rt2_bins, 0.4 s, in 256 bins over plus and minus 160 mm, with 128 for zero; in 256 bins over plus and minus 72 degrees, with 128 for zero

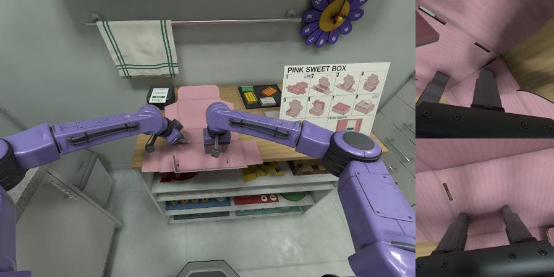R 556 -58 867, 15 1 -99, -4 100 0, 60. L 597 68 890, 32 -41 -85, 84 53 6, 0. Base. Camera 124 -3 1440, 65 -4 -76, -5 -100 0

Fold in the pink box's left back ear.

0 128 128 128 128 128 128 92 128 128 127 128 128 128 255 128 128 128
